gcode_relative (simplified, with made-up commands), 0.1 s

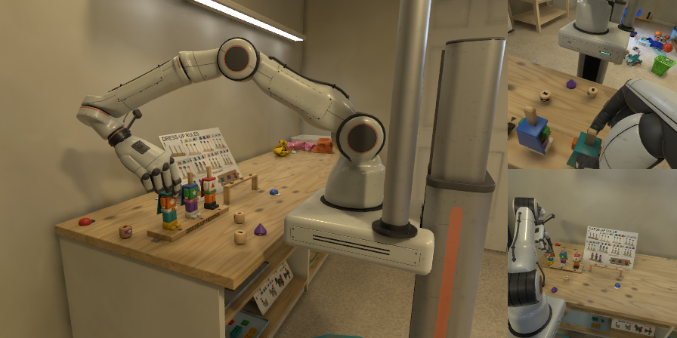R 575 162 137, 5 -39 -92, -100 1 -6, 19, tips 22 39 176, 22 94 178, 9 64 89, -14 61 79, -31 60 73. Base. Camera -113 870 415, 47 -86 -21, -88 -48 0

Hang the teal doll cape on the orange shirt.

G91 G1 X0.3 Y-0.6 Z4.0 A0.0 B0.0 C0.0 S20.7
M100 (thumb) -0.2 -2.3 0.0
M100 (index) -0.3 1.7 -0.1
